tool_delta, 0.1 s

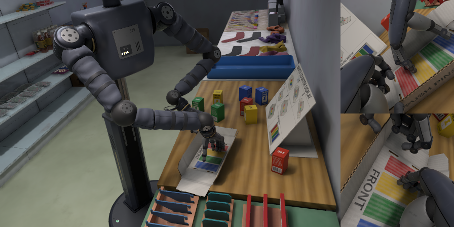R 82 798 1013, -12 98 -15, 51 18 84, 94, tips 15 -7 124, 21 101 125, 4 102 125, -13 102 122, -28 101 104. L 62 770 1124, 20 97 -13, -81 24 53, 26, tips 14 -20 105, 16 -78 108, 6 -43 75, -10 -40 66, -21 -39 59. Base. Camera 825, -6 49 87, 99 12 0

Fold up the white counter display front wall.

R500497520508503499502t500500500i500500500m501509502r500500500l500500500 L495469514501499499499t501500499i500500501m500500500r500500500l500500501 B500500500
